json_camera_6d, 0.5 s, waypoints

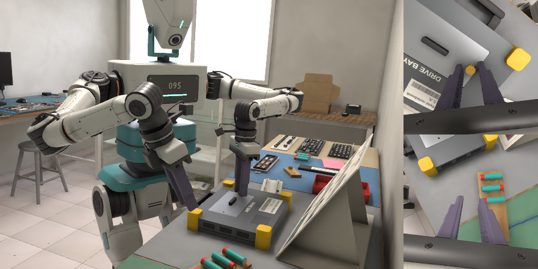R -32 152 829, 32 85 42, 51 23 -83, 28. L 125 178 1161, -5 97 23, -31 -24 92, 28. Base. Camera 492, 5 -97 -23
{"right": {"position": [-0.032, 0.152, 0.829], "rotation": [0.802, -0.479, 0.358, 0.506, 0.226, -0.832], "gripper": 0.028}, "left": {"position": [0.125, 0.178, 1.161], "rotation": [-0.950, 0.025, -0.310, -0.307, -0.236, 0.922], "gripper": 0.028}, "base": [0.000, 0.000, 0.000]}

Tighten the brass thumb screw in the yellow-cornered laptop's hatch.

{"right": {"position": [-0.032, 0.152, 0.829], "rotation": [0.802, -0.478, 0.358, 0.506, 0.226, -0.832], "gripper": 0.028}, "left": {"position": [0.125, 0.178, 1.161], "rotation": [-0.159, 0.220, -0.962, -0.986, -0.088, 0.143], "gripper": 0.028}, "base": [0.000, 0.000, 0.000]}
